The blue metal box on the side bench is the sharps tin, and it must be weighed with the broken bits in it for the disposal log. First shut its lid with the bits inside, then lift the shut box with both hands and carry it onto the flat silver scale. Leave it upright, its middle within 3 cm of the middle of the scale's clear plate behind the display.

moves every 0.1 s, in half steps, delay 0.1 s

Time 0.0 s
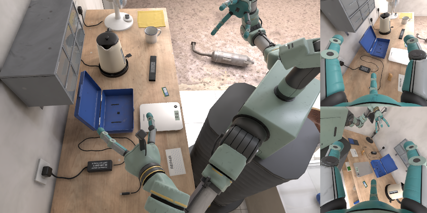C558 R567628422446524419416491553142t500418647i571541647m429541647e625678481 L478641312456540580575468558142t500582647i571459647m429459647e509683243

R503498500 L503498500
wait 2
L500498503503498497500
L499500507503498494500
L497502511504496490500e490502510
L494502514506496489500e487502513
L494504517507496487500e486506514
L492504520507494484500e483504517
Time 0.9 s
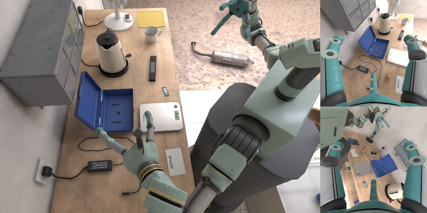C558 R567628422446524419416491553142t500418647i571541647m429541647e625677481 L477641313456540580572463558142t500582647i571459647m429459647e508683244

L490506524508494483500e482502518
L489504528508492480500e477500523
L489506534510492479500e477502523
L489506537510490476500e475500526
L487506541511490474500e475500526
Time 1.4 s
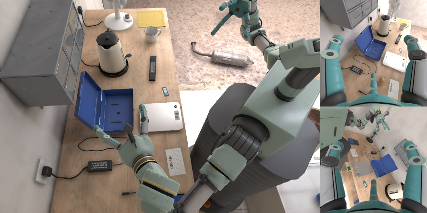C558 R567628422446525419416491553142t500418647i571541647m429541647e625678481 L474643319458541581564450559142t500582647i571459647m429459647e504684248

L487506544511490472500e472498531
L487504547511490472500e470496533
L489502551511488472500e468494535
L490502555511486472500e468492535
L492502557510486470500e465490541
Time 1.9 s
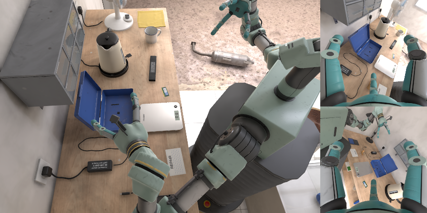C558 R567628423446525419416491553142t500418647i571541647m429541647e625677481 L471645329460544581547434559142t500582647i571459647m429459647e498683254

L495500559510486470500e466486540
L496498561510486470500e466482543
L496496564510484473500e466478543
L499494564510482473500
L499492564508482475500
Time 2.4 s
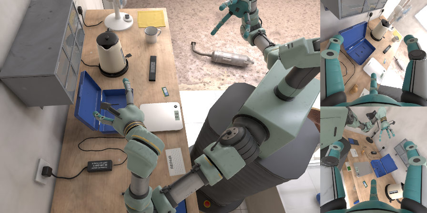C558 R567628423446525419416491553142t500418647i571541647m429541647e625677481 L469645342462547580524422558142t500582647i571459647m429459647e490680263

L502490564508480475500
L503490562507480476500e470460541
L506490559508478477500e475456537
L504488555507478479500e476454535
L504486552508476480500e478454537
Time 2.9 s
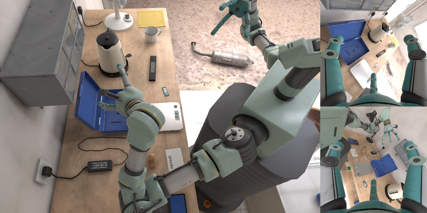C558 R567628423446524419416491553142t500418647i571541647m429541647e625677481 L468644356459550576499416555142t500582647i571459647m429459647e484671271

L504486549508476483500e480452534
L504486547508474486500e483448534
L504486541508474486500e486448526
L503484537510474487500e487446527
Re500498500 L502484533510474490500e493446521
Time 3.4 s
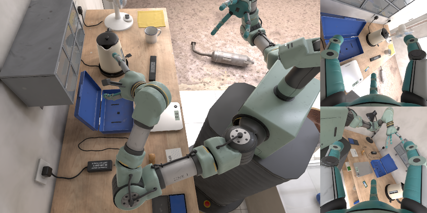C558 R567628423446524419416491553142t500418647i571541647m429541647e625678481 L468642367452552571478415548142t500582647i571459647m429459647e480660278

L500484528511472491500e494446523
L499484521510472493500e496448518
L497484517511474494500e500448514
L496484513511474494500e503448508
L494484511511476497500e503454508
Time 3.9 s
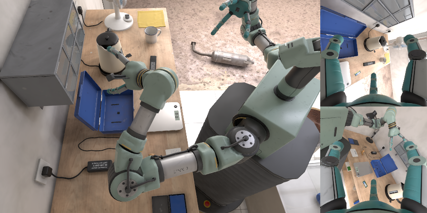C558 R567628423446524419416491553142t500418647i571541647m429541647e625677481 L467639372442551563463414535142t500582647i571459647m429459647e478648282

L494484506511476497500e504456507
L493484504513478499500e506460506
L493486501513478499500e507460501
L493486499511480500500e507464501
L493486496510482501500e507468501
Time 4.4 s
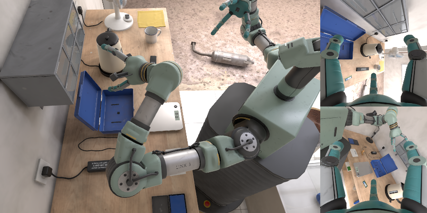C558 R567628423446524419416491553142t500418647i571541647m429541647e625677481 L465636374432547556456412520142t500582647i571459647m429459647e480638283

L493486496510484501500e507472501
L494488494510486501500e507476499
L496488496508488500500e506478500
L497490494507490501500e504484501
L496492496504492501500e503488503
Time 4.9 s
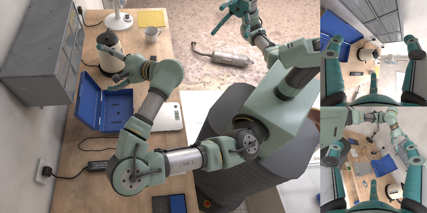C558 R567628423446524419416491553142t500418647i571541647m429541647e625677481 L463634373425542551455411508142t500582647i571459647m429459647e482632282

L499494496504494501500e501492501
L500494497
hold
hold
hold
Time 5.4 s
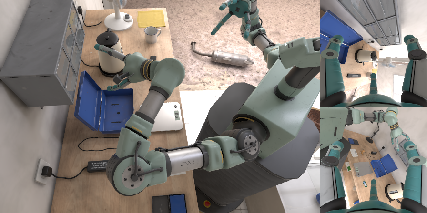C558 R567628423446524419416491553142t500418647i571541647m429541647e625677481 L462633373423541549455411504142t500582647i571459647m429459647e482629282

hold
hold
L503496497
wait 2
R503500497 L503498497
R503506497e496510499 L504504499e500508503
R503516497e496522499 L504516499e500518503
R501528499e496534499 L504530499e499532504
R501540499e499542499 L501540499e499542504
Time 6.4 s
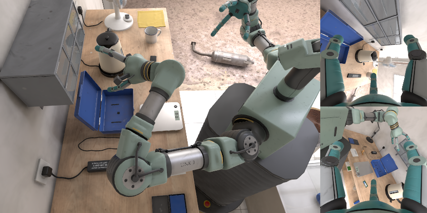C558 R567630423446524419416491553142t500418647i571541647m429541647e625679481 L462635373423541549455411504142t500582647i571459647m429459647e482630282

R501550499e501552499 L501550499e497550503
R503554497e504556499 L501554499e499554501
R504550499e501554499 L501550499e499552504
R504546499e500550500 L501544499e499550504
R503546500e500548500 L503544497e499548504
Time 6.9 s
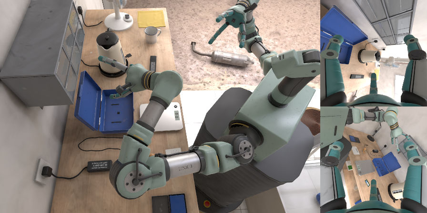C558 R567642423446524419416491554142t500418647i571541647m429541647e626689480 L462646373423541549455411504142t500582647i571459647m429459647e482641282

R501544499e500546500 L503542497e500548503
R501546499e500548500 L503546497e500548503
R503544497e497548500 L501544499e499548504
R503544497e497548500 L501544499e499548504
R503542497e497546500 L503542500e499548504
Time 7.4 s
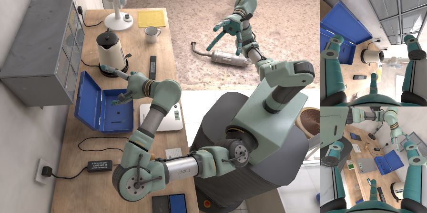C558 R567652423446524419416491553142t500418647i571541647m429541647e626700480 L462656373423541549455411504142t500582647i571459647m429459647e482651281

R501544499e497546500 L503542500e499548504
R501544499e497546500 L503542500e499548504
R501546499e500550500 L501546499e499550504
R501546499e500550500 L503546497e500550503
R501548499e500552500 L503548497e499552501
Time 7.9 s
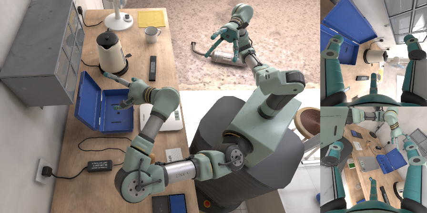C558 R567662423446524419416491553142t500418647i571541647m429541647e626710480 L462666373423541549455411504142t500582647i571459647m429459647e482661282

R501546499e497550500 L503546497e500550503
R504546499e497550500 L501546499e499550504
R504546499e500550500 L501546499e499550504
R503546497e500548500 L501546499e499550504
R501546499e500550500 L501546499e499550504
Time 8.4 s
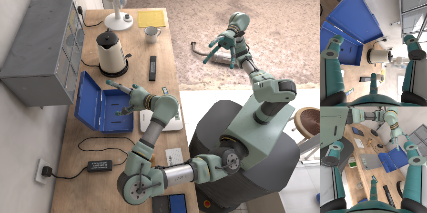C558 R567673423446524419416491553142t500418647i571541647m429541647e626721480 L462677373423541549455411504142t500582647i571459647m429459647e482672282

R501546499e499550499 L501546499e499550504
R501544499e499548499 L501544499e499548504
R501542499e500546500 L501542499e499546504
R501540499e499544501 L503540500e500544503
R501536499e496542501 L504536499e501544504
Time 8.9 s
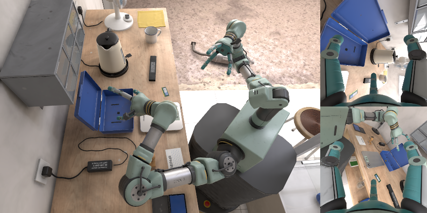C558 R567683423446524419416491553142t500418647i571541647m429541647e626731480 L462687373423541549455411504142t500582647i571459647m429459647e482682282

R501528499e493534501 L504528499e501538504
R501516499 L501516499e500526506
hold
hold
R504500499
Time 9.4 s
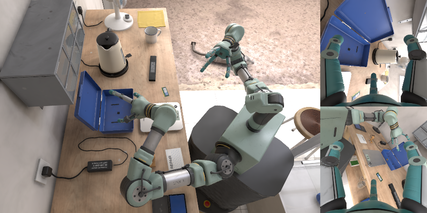C558 R567688423446524419416491553142t500418647i571541647m429541647e625737481 L462692373423541549455411504142t500582647i571459647m429459647e482689282

hold
hold
hold
L493496487t500492500i493504500m507504500
L483492475497500500500t500488500i489506500m511506500
L457490455t500489500i490506500m510506500
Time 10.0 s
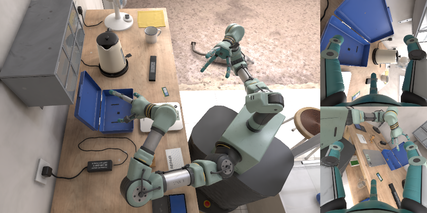C558 R567688423446524419416491553142t500418647i571541647m429541647e625737481 L462692372423541549455411504142t500580647i569460647m431460647e483689282

L433490439499500501500t500492500i491505500m509505500
L406494435t500494500i490506500m510506500
L392498438503500500500t500495500i490506500m510506500
L387502447t500494500i491505500m509505500
L392504455t500493500i491505500m509505500
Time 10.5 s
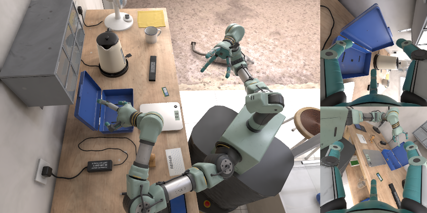C558 R567688423446524419416491553142t500418647i571541647m429541647e625737481 L447691361423541549455411505108t500565647i552470647m448470647e485697270

L415504469t500492500i496502500m504502500
L441500480t500492500i496502500m504502500
L472498492t500492500
L490498496t500496500i489507499m511507499
Lt500501500i499501500m501501500
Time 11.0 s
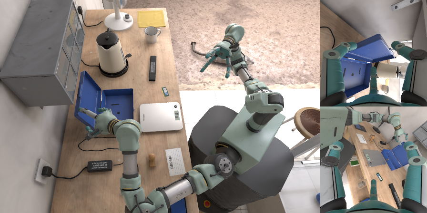C558 R567688423446524419416491553142t500418647i571541647m429541647e625737481 L429692355423541549455411504088t500553647i544474647m456474647e486702266

Lt500496499i495503499m505503499
R501498499 Lt500498500i504498500m496498500
Lt500498500i503498500m497498500
hold
hold
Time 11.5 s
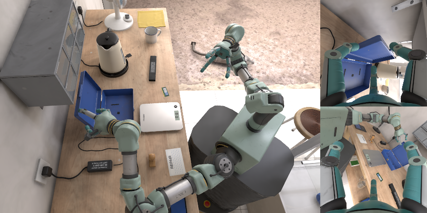C558 R567688423446524419416491553142t500418647i571541647m429541647e625737481 L429692355423541549455411504081t500550647i541476646m459476646e486703266

L504496501
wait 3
L487500501499500499500
L472502503
L448508504497498497500
L432510506499498496500e489496523
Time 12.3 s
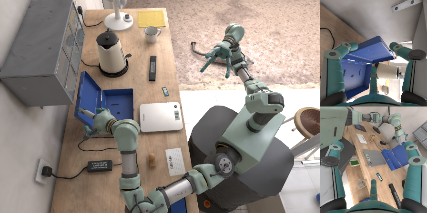C558 R567688422446524419416491553142t500418647i571541647m429541647e625737481 L427692355423541549455411504084t500550647i543475647m457475647e486702267

L431518507494500494500
L443528509490502490500
L472538509483504489500
L500540508480506486500
L530526507482506490500
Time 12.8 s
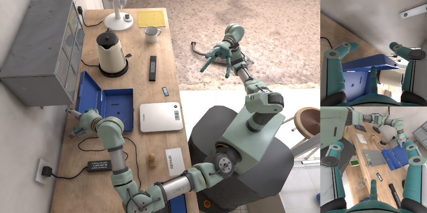C558 R567688423446524419416491553142t500418647i571541647m429541647e625737481 L414698357426549547450414510084t500550647i543475647m457475647e483701272

L552504504486506494500
L569488501490506501500
L579482502492506506500
L582486502492506509500
L581492504492508509500t500496500
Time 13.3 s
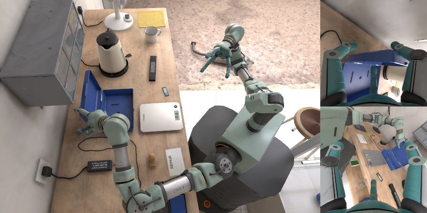C558 R567688422446524419416491553142t500418647i571541647m429541647e625737481 L424700358430555545448417521086t500553647i543475647m457475647e484699272

L576500502492508509500t500495500
L572506504493506507500
L578510504494504503500t500497499
L585516505496502499500
L589528507494502494500t500501500
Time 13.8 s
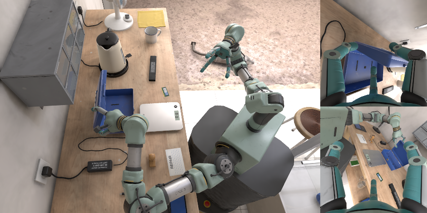C558 R567688423446524419416491553142t500418647i571541647m429541647e625737481 L440701359429554545454416528083t500549647i543475647m457475647e485699269

L586540507494504492500
L576552505493504490500
L562556500493504490500t500501500
L548556497493504490500m500502500
L537550494496504490500
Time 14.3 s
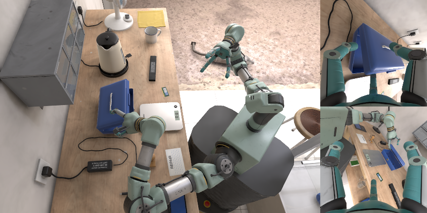C558 R567688423446524419416491553142t500418647i571541647m429541647e625737481 L458710360432559544451419533084t500549647i543475647m457473647e485698269

L531540494497504492500m500503500
L528532494497506494500
L530522493
L532512490499506499500m501503500e506502489
L531508489m501500500e507496490
